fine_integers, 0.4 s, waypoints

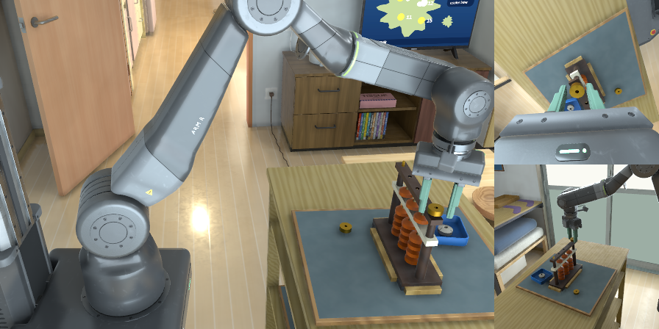R 643 56 1005, 0 0 -100, -93 36 0, 38. Base. Camera 285 -685 1534, 1 86 -51, 100 -1 0
64294,5642,100524,-17754,25910,87,3804,0,0,0

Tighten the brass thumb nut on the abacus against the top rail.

64225,5726,100549,-27096,15869,71,3804,-15,4,0
